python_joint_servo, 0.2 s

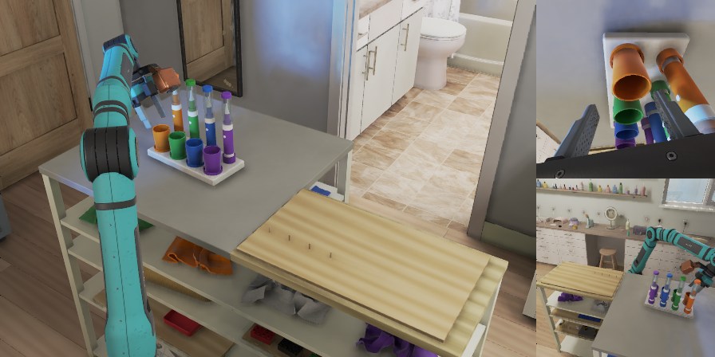R joints -40 19 73 -21 102 122, 675 407 1014, 4 -42 -91, 99 10 0, 68. Base. Camera -548 -732 1856, 72 43 -55, 51 -86 -1
arm.servo_j([-0.692, 0.323, 1.273, -0.370, 1.781, 2.124])
arm.gripper.move(0.068)
base.move(0.000, 0.000, 0.000)

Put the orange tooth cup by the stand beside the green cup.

arm.servo_j([-0.745, 0.294, 1.229, -0.364, 1.868, 2.148])
